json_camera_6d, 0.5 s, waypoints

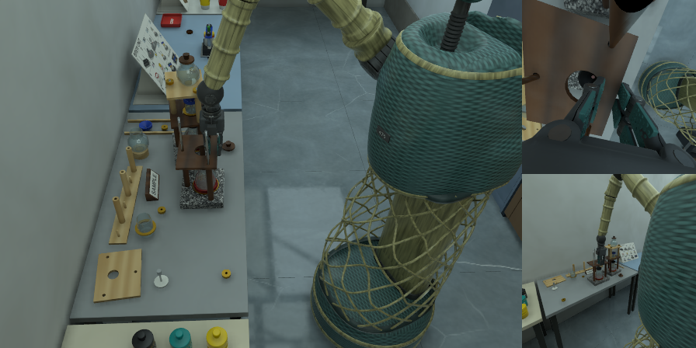R -167 -93 1565, -3 72 69, 100 -2 5, 24. Base. Camera 1972, 2 -72 -69
{"arm": {"position": [-0.167, -0.093, 1.565], "rotation": [-0.049, -0.690, 0.722, 0.999, -0.015, 0.053], "gripper": 0.024}, "base": [0.000, 0.000, 0.000]}

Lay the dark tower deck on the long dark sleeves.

{"arm": {"position": [-0.167, -0.089, 1.568], "rotation": [-0.047, -0.690, 0.722, 0.999, -0.012, 0.053], "gripper": 0.010}, "base": [0.000, 0.000, 0.000]}
